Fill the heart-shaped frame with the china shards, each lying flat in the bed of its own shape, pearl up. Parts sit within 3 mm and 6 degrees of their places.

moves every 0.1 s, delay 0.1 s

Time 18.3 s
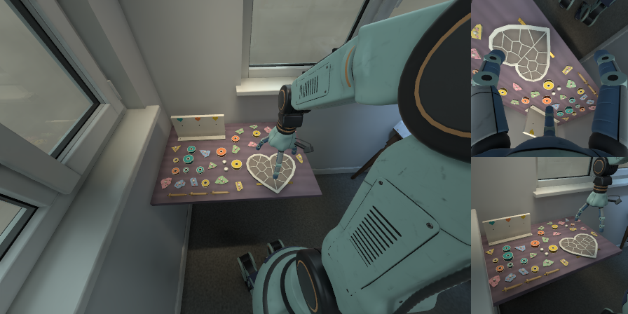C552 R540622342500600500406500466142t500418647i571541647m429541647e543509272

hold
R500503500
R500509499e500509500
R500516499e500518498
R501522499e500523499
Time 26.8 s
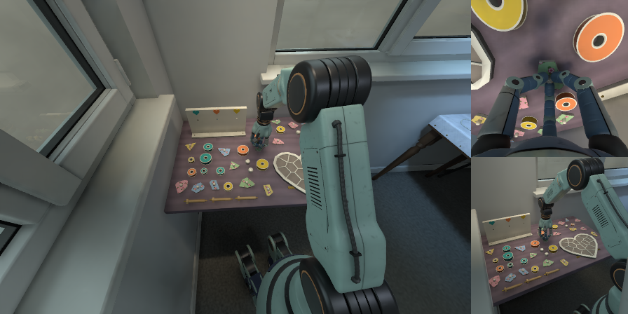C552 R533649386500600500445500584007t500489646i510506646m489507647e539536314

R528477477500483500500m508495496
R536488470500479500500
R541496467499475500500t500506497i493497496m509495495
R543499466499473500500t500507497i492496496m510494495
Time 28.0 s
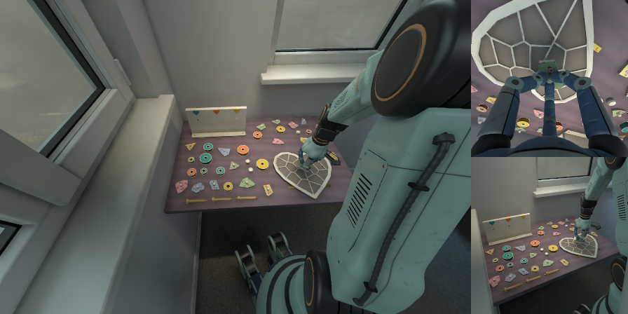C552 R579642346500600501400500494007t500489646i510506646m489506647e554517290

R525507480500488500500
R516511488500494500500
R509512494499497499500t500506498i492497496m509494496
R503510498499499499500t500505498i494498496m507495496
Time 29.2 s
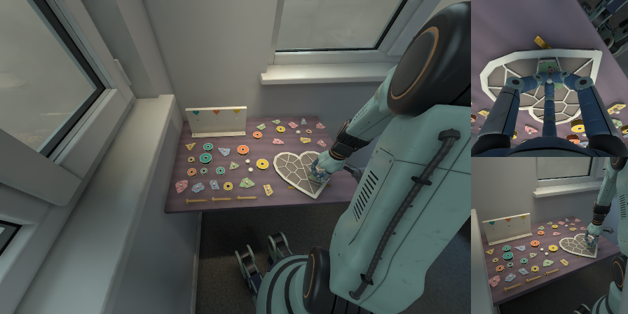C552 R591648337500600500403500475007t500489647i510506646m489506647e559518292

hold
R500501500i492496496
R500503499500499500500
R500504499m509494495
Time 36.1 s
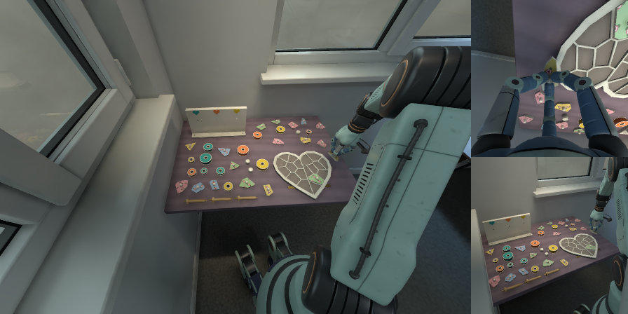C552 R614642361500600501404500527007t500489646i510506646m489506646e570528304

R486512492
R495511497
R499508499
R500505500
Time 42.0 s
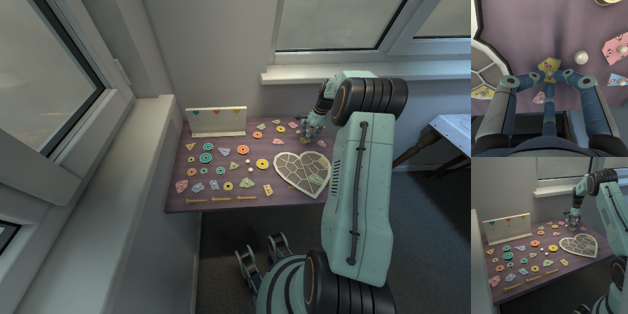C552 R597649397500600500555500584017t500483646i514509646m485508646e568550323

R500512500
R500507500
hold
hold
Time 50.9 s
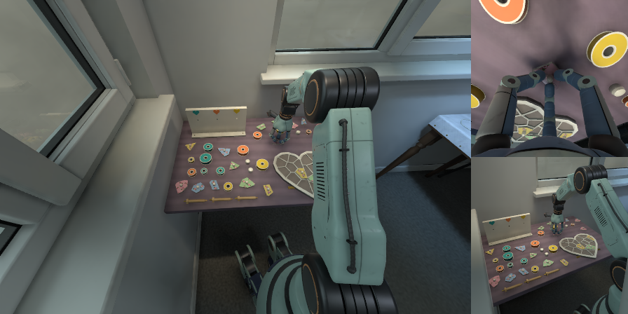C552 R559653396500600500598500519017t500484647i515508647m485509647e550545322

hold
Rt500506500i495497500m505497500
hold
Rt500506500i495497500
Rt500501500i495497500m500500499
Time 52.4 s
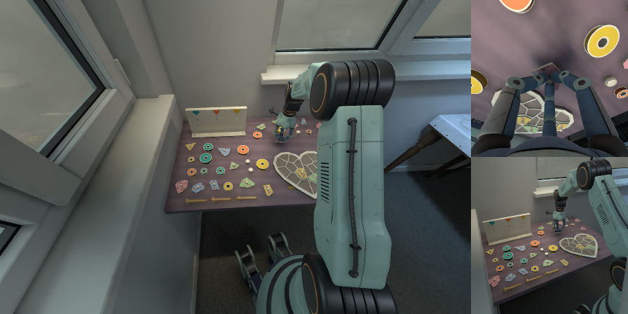C552 R563643391500600501596500529007t500490647i510506647m489507647e552535314

R535497459499475499500
R536500457499473499500
R537500457499472500500
R537500458499472500500
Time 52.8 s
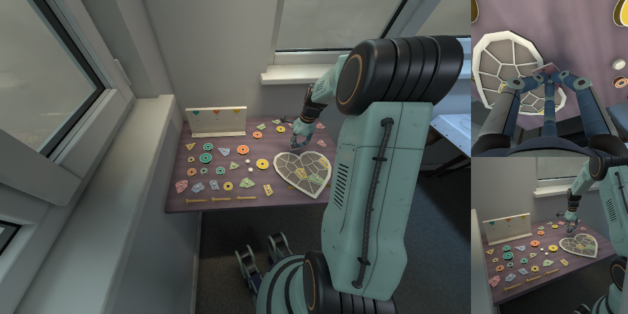C552 R576642375500600501581500558007t500490647i510506647m489507647e555528307

R536500458500473499500
R535500458500475499500
R534501460499478499500
R530503465499482499500
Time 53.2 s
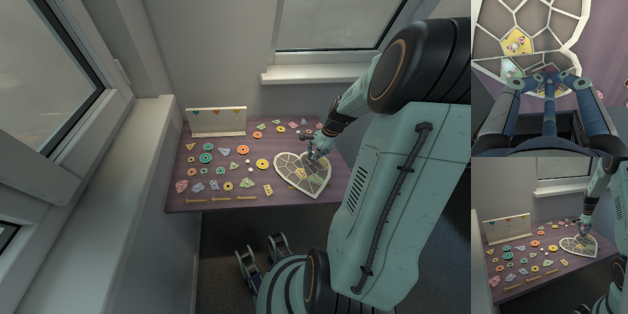C552 R591642356500600501552499585007t500490647i510506647m489507647e560522298

R522507475499488500500
R514511484499494500500
R508512492
R502509497500499499500
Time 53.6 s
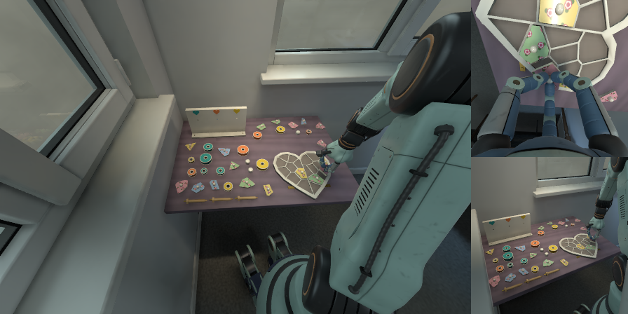C552 R601645344499600500535500594007t500490647i510506647m489507647e563521295

R500506500
R500504500
R500503500
hold
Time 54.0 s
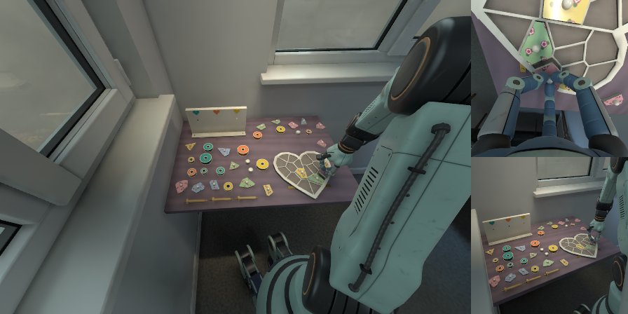C552 R602648343500600500534500594007t500490647i510506647m489507647e564522296

hold
hold
R499502500
R497504499
R498505499
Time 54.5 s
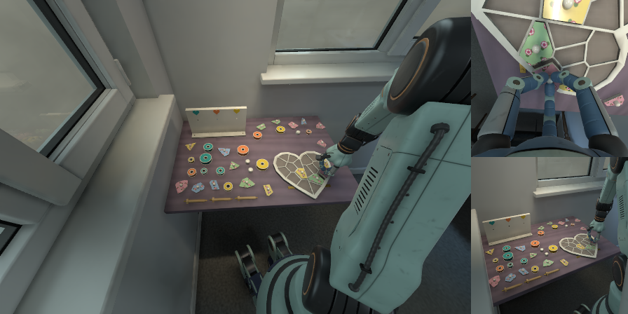C552 R602648343500600500534500594007t500490647i510506647m489507647e564522297

R499505500
R500505500
R500504500
R500503500
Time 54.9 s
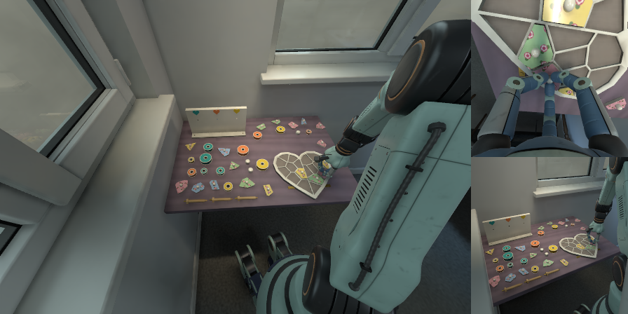C552 R601651343500600500534500594007t500490647i510506647m489507647e565523298

R500502500
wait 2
Rt500504498i495497497m505496497
Rt500501500i499500500m501500500
Rt500498500i502501500m498501500
Rt500496500i504502500m496502500
Rt500495500i504502500m496502500
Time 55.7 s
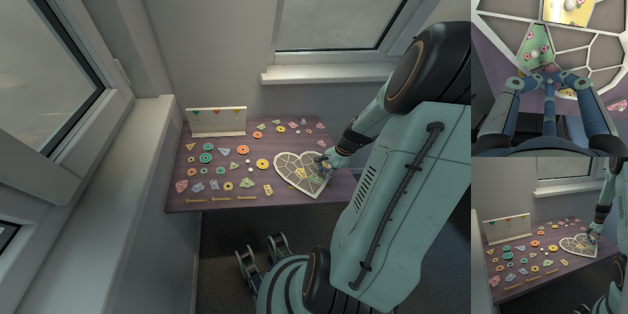C552 R601651343500600500534500594010t500488647i511506647m488508647e565523298

Rt500496500
Ri503502500
Rt500497500m498502500
R500500500m498502500
R500499500
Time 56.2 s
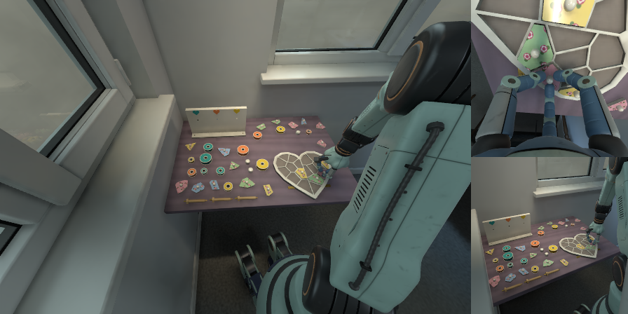C552 R601651343500600500534500594016t500484646i514508646m485509646e565523298

R500493500t500500501
R499485499500499500500m501499500
R492478497500494500500m502498500
R480473494500486500500
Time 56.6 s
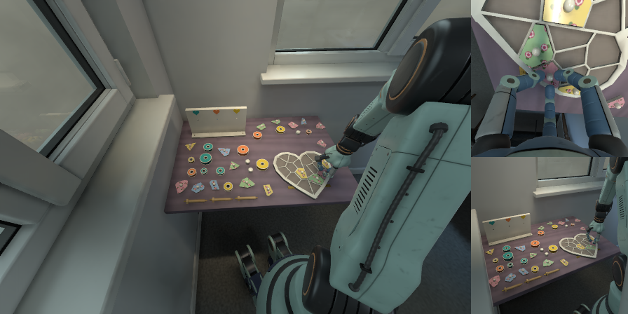C552 R600647343500600500533500595019t500483647i515509646m484510646e562520294

R467478491499478500500i499500500
R458488488500471500500
R452496486500467501500
R449499486499464500500
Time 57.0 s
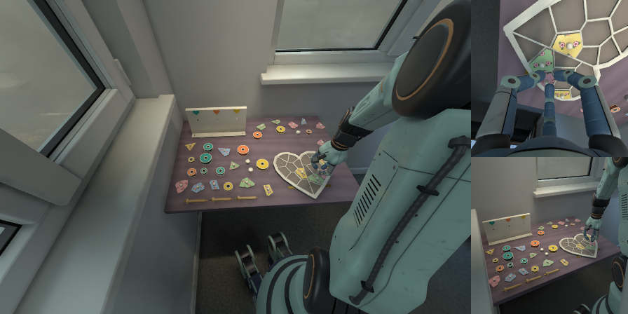C552 R588639339501600500503500600017t500483647i515509646m486509646e555515287

R448500486499463500500
R449501485500463501500
R451501485500463501500
R450500485500464501500
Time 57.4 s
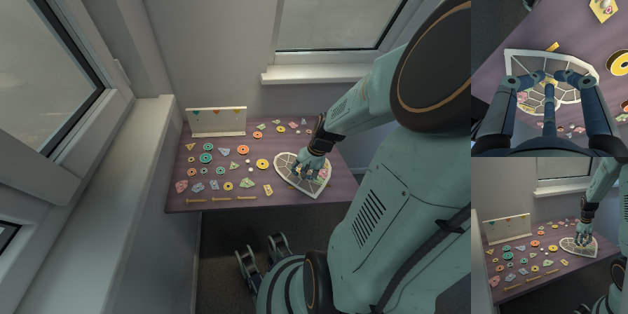C552 R563639333501600500445500583017t500483647i514509646m486509646e546511276

R451500486500468501500
R454500487499473501500
R461502489499481501500
R470505492500489501500
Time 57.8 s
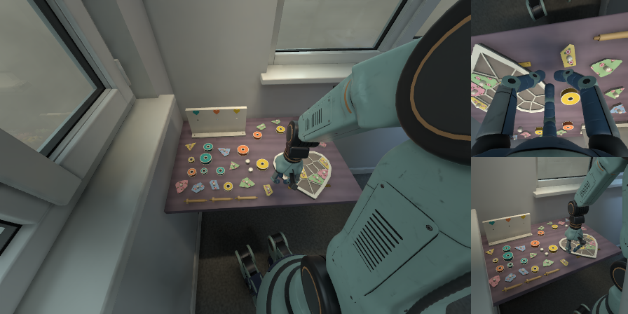C552 R545639328501600500416500553017t500483647i514509646m486509646e543510272

R482506496500495501500
R492505498
R498504500
R500502500500500500500
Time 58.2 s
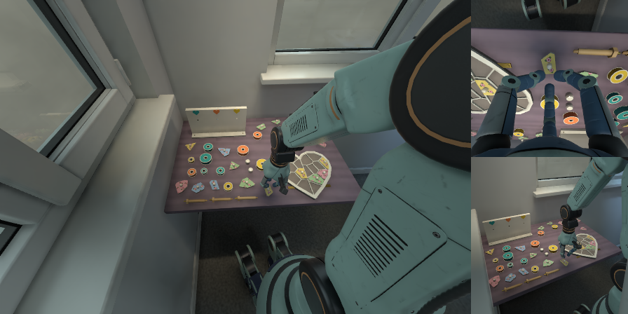C552 R536642325500600500410500544017t500483647i514509646m486509646e542510273

R501501500
hold
hold
hold
R500508499
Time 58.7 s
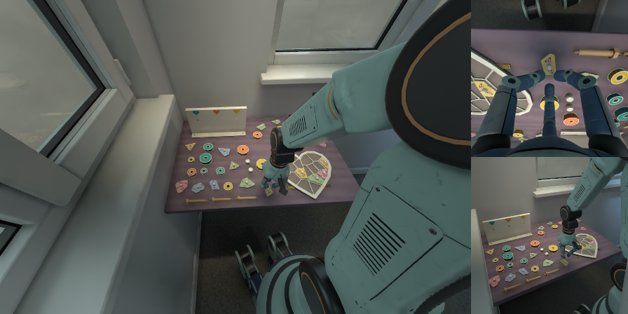C552 R536642325500600500410500544017t500483647i514509646m486509646e542510273

R500516498
R500521499
R500521500
R500518499
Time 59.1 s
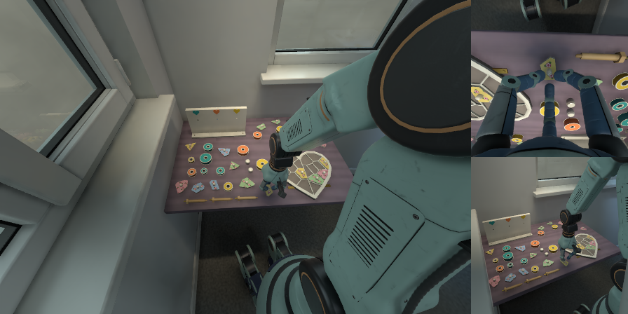C552 R536648325500600500410500544017t500483647i514509646m486509646e541512278

R500512499
R500506500
hold
Rt500499500
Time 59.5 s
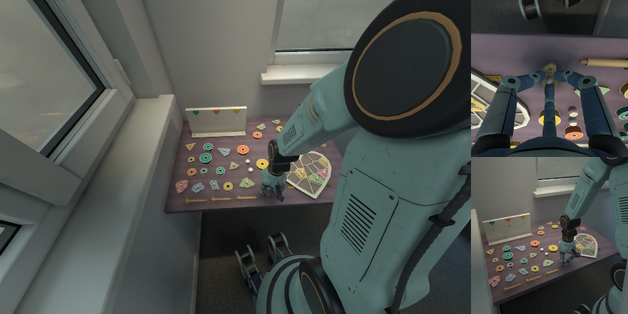C552 R536653325500600500410500544017t500484647i514509646m486509646e540514283

hold
Rt500505500i496497500m504498500
Rt500504500
Rt500505500m504498500
Rt500505500i496498500m499500500
Rt500499500i496498500m499500500
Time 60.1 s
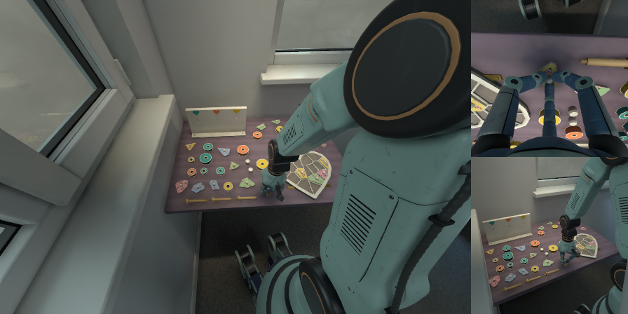C552 R536653325500600500410500544010t500488647i511506647m488507647e540514283

Rt500502499i498499499m503498499
Rt500504497i495496496m509495495
Rt500508496i492495495m512493494
R500500500
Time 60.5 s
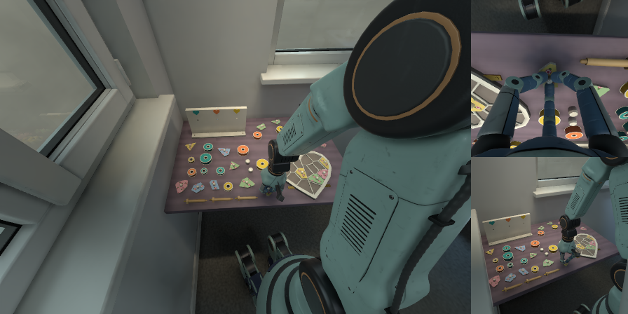C552 R536653325500600500410500544008t500489646i510505646m488507646e540514283

R500491500m510494495
R502481501
R512474505500499500500
R524473511500497500500
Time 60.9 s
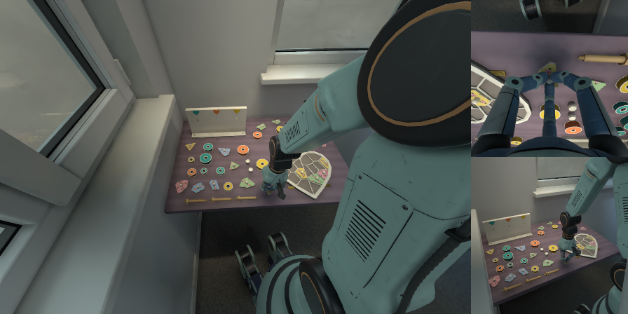C552 R537648325500600500410500544007t500489646i510505646m489507646e541512279

R536482518500496500500
R544493521500496500500
R546499523500496499500
R547500523500495499500
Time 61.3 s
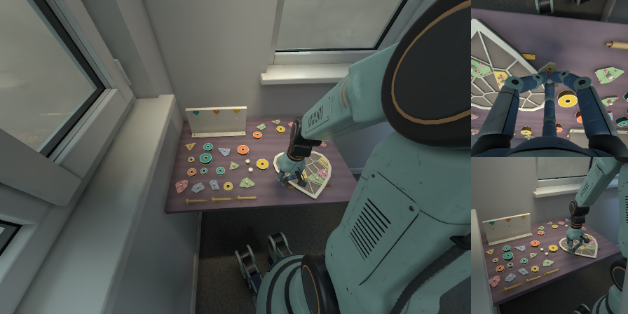C552 R553642333499600500408499538007t500489646i510505646m489507646e544511277

R548500523500494499500
R548500523500495499500
R548501523500495499500
R546501522500496499500
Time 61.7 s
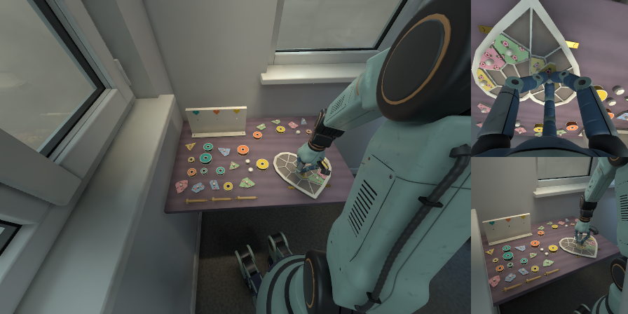C552 R576642343499600500405499530007t500489646i510505646m489507646e552516288

R540503519500497499500
R533505516501497499500i491497495m509494495
R522509511
R512512506
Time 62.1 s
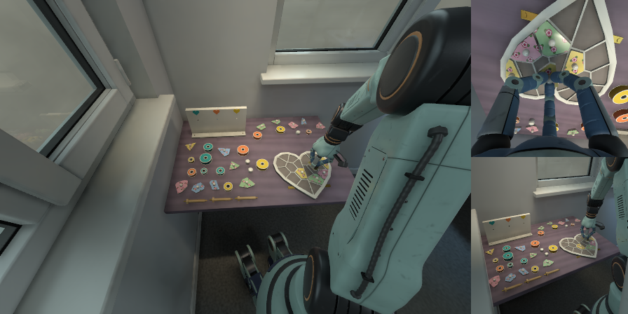C552 R590643350500600500403500526007t500489646i509505646m489507646e558520294

R505511502
R501507500
R500505500
hold
